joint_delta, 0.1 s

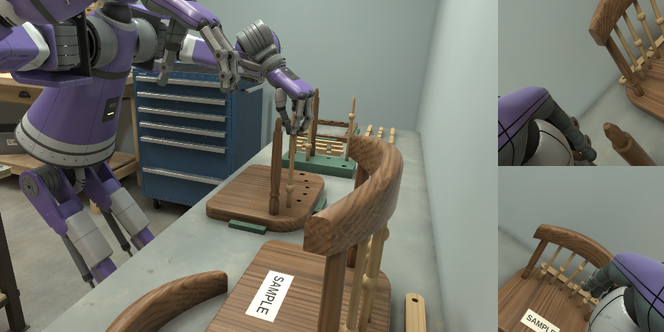R joints 116 75 -57 111 -101 90 -146, 487 -337 368, 0 0 -100, 100 -1 0, 96, tips 15 -12 123, 21 106 124, 4 106 125, -13 107 122. L joints 103 18 -69 98 43 -86 54, 572 -36 230, 8 2 -100, -96 28 -7, 0, tips 15 -37 124, 23 -51 125, 6 -55 126, -10 -38 59. Torso joints 418. Base. Camera 761 -858 448, -31 88 -35, 94 34 2

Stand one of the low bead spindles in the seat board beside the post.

L500500500500500500500501t501502499i500501500m500501500r500499499
